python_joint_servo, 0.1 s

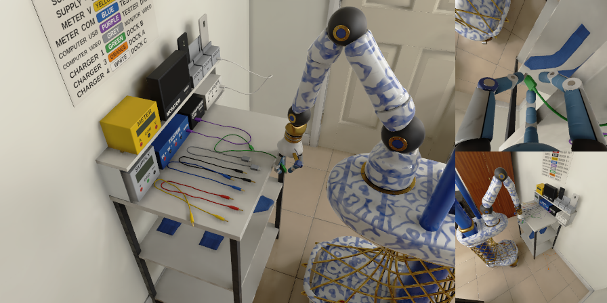R joints 10 31 1 137 18 4 -29, 396 -44 782, 13 2 -99, 99 4 13, 30, tips 0 -23 147, 20 12 147, -20 12 146. Torso joints 513. Base. Camera 180 912 1749, 31 -67 -67, -92 -38 -4
arm.servo_j([0.181, 0.549, 0.026, 2.394, 0.319, 0.073, -0.513])
arm.gripper.move(0.030)
arm.move_thumb(0.000, -0.023, 0.147)
arm.move_index(0.020, 0.012, 0.147)
arm.move_middle(-0.020, 0.012, 0.146)
torso.move(0.513)
base.move(0.000, 0.000, 0.000)

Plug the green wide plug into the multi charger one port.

arm.servo_j([0.186, 0.552, 0.031, 2.397, 0.319, 0.065, -0.514])
arm.move_index(0.020, 0.011, 0.147)
arm.move_middle(-0.020, 0.012, 0.147)
